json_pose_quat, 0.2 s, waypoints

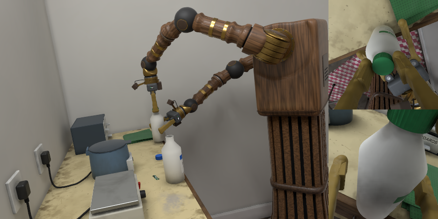R 581 267 70, 48 81 -34, 86 -51 0, 100. L 576 262 167, 0 -1 -100, 61 -79 1, 30. Camera -245 1298 417, 59 -79 -19, -81 -57 -13
{"right": {"position": [0.581, 0.267, 0.070], "rotation": [0.286, -0.710, -0.404, -0.501], "gripper": 0.100}, "left": {"position": [0.576, 0.262, 0.167], "rotation": [0.006, 0.947, 0.321, 0.000], "gripper": 0.030}}

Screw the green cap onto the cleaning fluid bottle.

{"right": {"position": [0.580, 0.266, 0.070], "rotation": [0.285, -0.712, -0.402, -0.500]}, "left": {"position": [0.576, 0.262, 0.169], "gripper": 0.000}}
